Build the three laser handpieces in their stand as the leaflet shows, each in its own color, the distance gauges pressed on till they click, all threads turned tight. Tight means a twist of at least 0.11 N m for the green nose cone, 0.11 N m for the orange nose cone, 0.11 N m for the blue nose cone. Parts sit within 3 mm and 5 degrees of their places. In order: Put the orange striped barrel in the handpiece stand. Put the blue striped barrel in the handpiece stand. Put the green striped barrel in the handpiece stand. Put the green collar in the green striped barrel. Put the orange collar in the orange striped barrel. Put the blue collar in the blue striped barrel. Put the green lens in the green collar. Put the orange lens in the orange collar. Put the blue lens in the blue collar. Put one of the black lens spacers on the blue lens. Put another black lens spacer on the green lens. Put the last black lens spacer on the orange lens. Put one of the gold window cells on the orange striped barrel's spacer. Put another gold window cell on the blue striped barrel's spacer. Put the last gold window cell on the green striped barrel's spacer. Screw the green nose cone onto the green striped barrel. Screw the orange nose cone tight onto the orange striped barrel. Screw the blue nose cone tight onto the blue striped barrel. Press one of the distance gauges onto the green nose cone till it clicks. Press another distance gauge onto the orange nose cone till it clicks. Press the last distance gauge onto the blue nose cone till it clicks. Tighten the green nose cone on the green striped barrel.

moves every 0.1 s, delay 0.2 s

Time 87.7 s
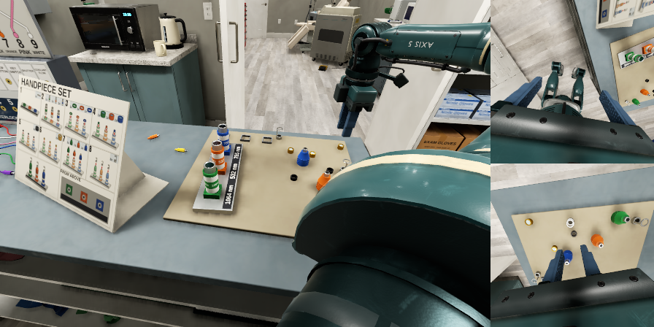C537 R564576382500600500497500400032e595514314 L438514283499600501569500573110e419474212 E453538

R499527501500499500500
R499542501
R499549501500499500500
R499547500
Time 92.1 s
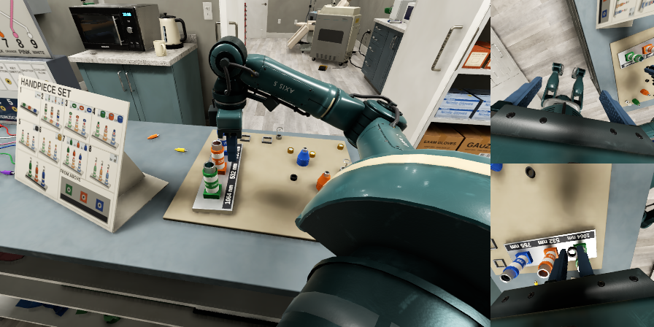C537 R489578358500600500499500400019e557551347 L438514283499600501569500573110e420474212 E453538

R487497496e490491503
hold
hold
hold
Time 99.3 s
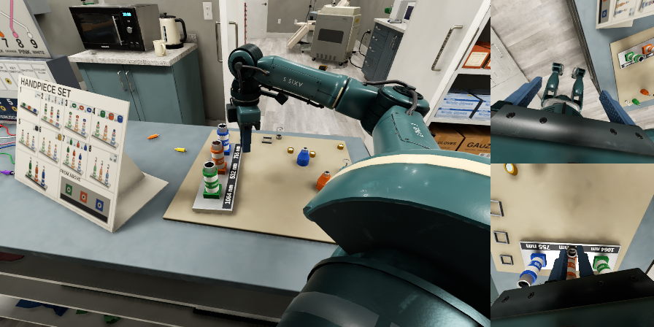C537 R499585377500600500520500402019e563545346 L438514283499600501569500573110e420474212 E453538

R474489502
R486495501e489494502
R495498501
hold
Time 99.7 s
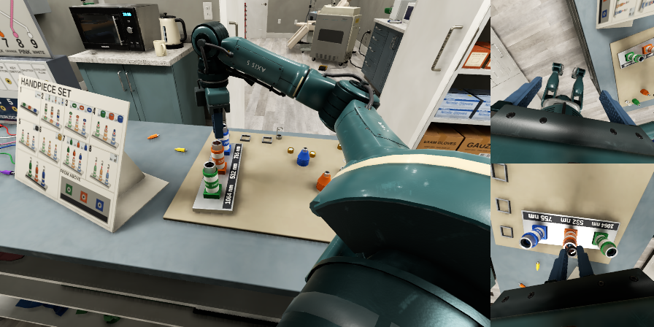C537 R480575378500600500527499404019e546544351 L438514283499600501569500573110e420474212 E453538

hold
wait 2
R501500500
R501501500
hold
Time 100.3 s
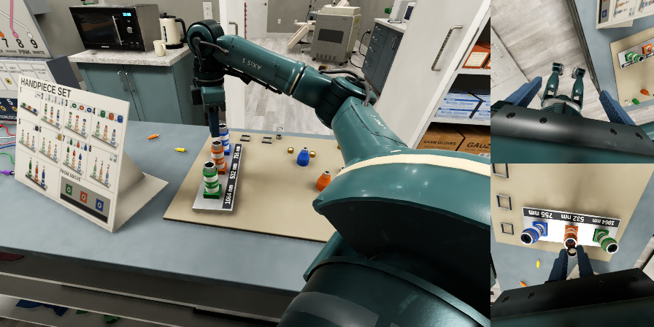C537 R479574379500600500527500404019e545542351 L438514283499600501569500573110e420474212 E453538

hold
hold
R501504501
R502509503
R501514503
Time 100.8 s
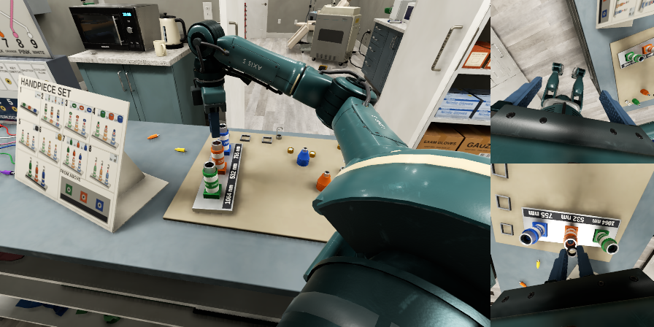C537 R479575379500600500526500404019e545542351 L438514283499600501569500573110e420474212 E453538

R500515501
R500511500
R500507500
hold
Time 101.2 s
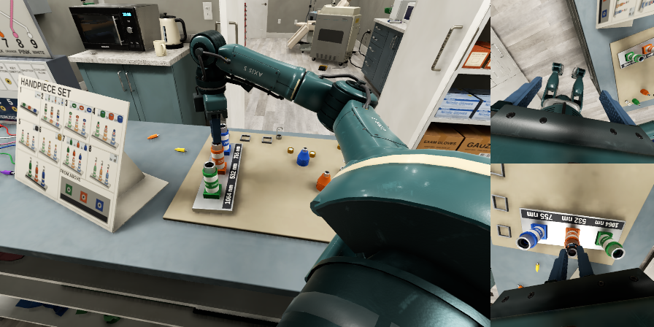C537 R480580379500600500527500404019e546544351 L438514283499600501569500573110e420474212 E453538

hold
hold
R500500500500500500510
hold
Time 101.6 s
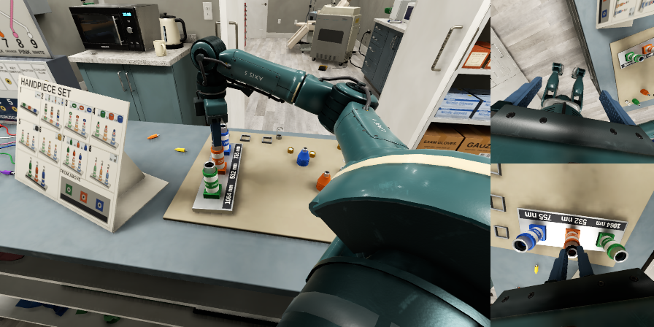C537 R480582379500600500527500404019e547545351 L438514283499600501569500573110e420474212 E453538

hold
hold
R502497501
R506492502
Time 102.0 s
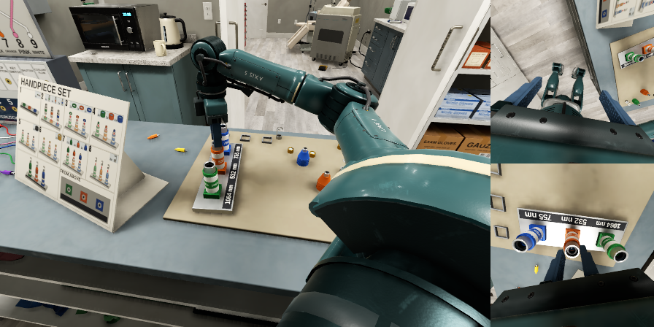C537 R480582379500600500527500404029e547545351 L438514283499600501569500573110e420474212 E453538

R517492505
R533496510500499500500
R545501514500498500500
R550505516500498500500
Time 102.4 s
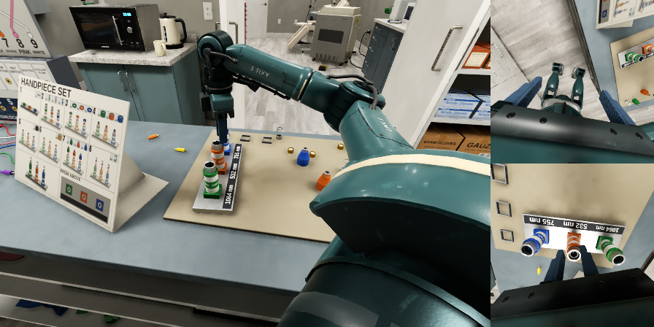C537 R485579381500600500527500404029e549544350 L438514283499600501569500573110e420474212 E453538

R552507517500498500500
R553508517500498500500
R552508517500498500503
R552508517500498500500
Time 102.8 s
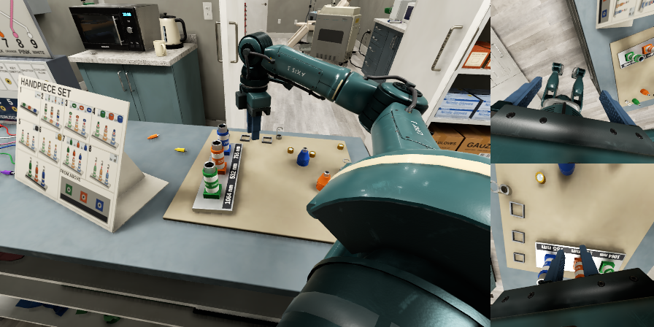C537 R507581388500600500530500405029e564543346 L438514283499600501569500573110e420474212 E453538

R552508517501498500500
R552508516
R551511516500498499500
R549515515
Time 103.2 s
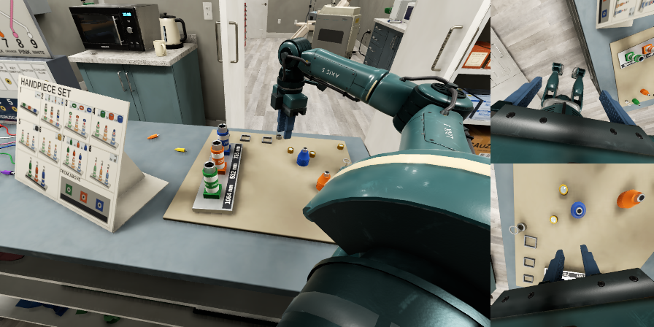C537 R530585395499600500533500405032e577541339 L438514283499600501569500573110e419474212 E453538

R544522514500498500500
R535531511
R523532507501499499500
R510525503
